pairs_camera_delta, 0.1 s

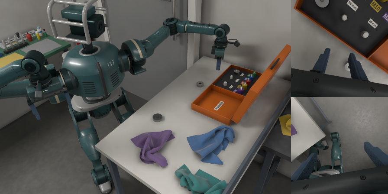R -344 49 937, 9 78 62, -88 35 -31, 110. L 415 -178 1410, 9 77 63, -30 62 -72, 43. Base. Camera 879, -9 -78 -62

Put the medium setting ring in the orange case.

R: position x=+0 y=+0 z=+0 | L: position x=-39 y=+13 z=-6 rotation rx=-0.3 ry=-0.3 rz=+0.4 | base forward=+0 left=+0 turn_left=+0.0
